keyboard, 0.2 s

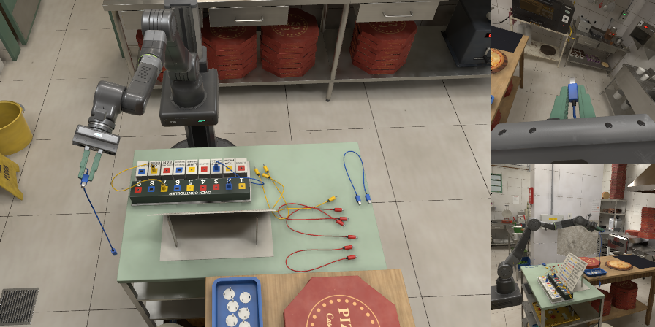R -422 946 642, -20 35 -92, -91 -42 4, 14. Base. Camera 1536, -1 81 58, 100 1 0

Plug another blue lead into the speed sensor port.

> x14
